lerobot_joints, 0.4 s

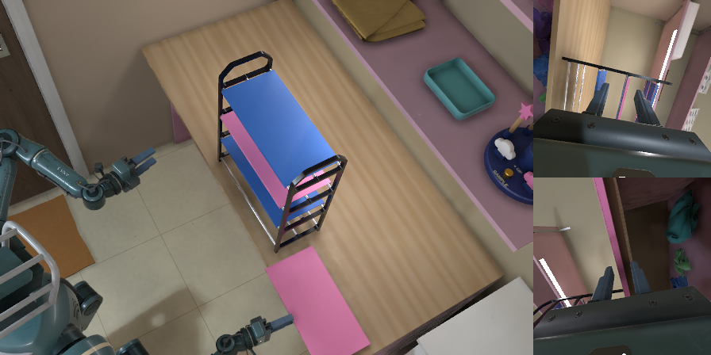R joints 16 60 -34 96 -44 -44 16, 586 -469 -7, 94 -35 3, 3 -2 -100, 30. L joints 111 42 -99 122 18 -79 3, 565 134 259, 100 2 -6, 6 0 100, 45. Torso joints 188. Base. Camera 102 -654 1728, 40 30 -87, 71 -70 8
{"right_j1.pos": 16.4, "right_j2.pos": 59.6, "right_j3.pos": -33.8, "right_j4.pos": 96.0, "right_j5.pos": -44.4, "right_j6.pos": -44.0, "right_j7.pos": 16.2, "right_grip.pos": 27, "left_j1.pos": 110.6, "left_j2.pos": 41.8, "left_j3.pos": -98.9, "left_j4.pos": 122.3, "left_j5.pos": 18.2, "left_j6.pos": -79.5, "left_j7.pos": 3.0, "left_grip.pos": 41, "t1.pos": 187.8, "forward.pos": 0.0, "left.pos": 0.0, "turn_left.pos": 0.0}

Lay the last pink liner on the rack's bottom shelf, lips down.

{"right_j1.pos": 16.7, "right_j2.pos": 59.1, "right_j3.pos": -33.2, "right_j4.pos": 92.9, "right_j5.pos": -49.6, "right_j6.pos": -39.4, "right_j7.pos": 20.8, "right_grip.pos": 27, "left_j1.pos": 110.6, "left_j2.pos": 41.8, "left_j3.pos": -98.9, "left_j4.pos": 122.3, "left_j5.pos": 18.2, "left_j6.pos": -79.5, "left_j7.pos": 3.1, "left_grip.pos": 41, "t1.pos": 187.8, "forward.pos": 0.1, "left.pos": 0.1, "turn_left.pos": 0.0}
